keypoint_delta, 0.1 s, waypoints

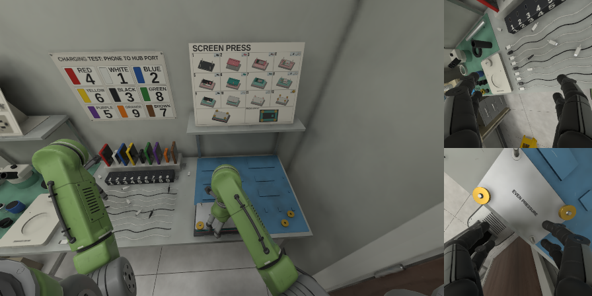R 9 621 272, -1 100 1, 66 0 75, 88, tips 19 -55 147, 18 49 147, -18 50 147, -18 -51 147. L -489 496 320, -46 86 21, 81 50 -29, 126, tips 18 74 147, 18 -74 146, -18 -74 146, -18 74 147. Base. Camera 719, 0 67 74, 100 0 0

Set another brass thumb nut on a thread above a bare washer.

R581507508555500496453500499t500511500i500484500m500485500r500514500 L501501501498499499499498499t500500500i500500500m500500500r500500500 B500500500
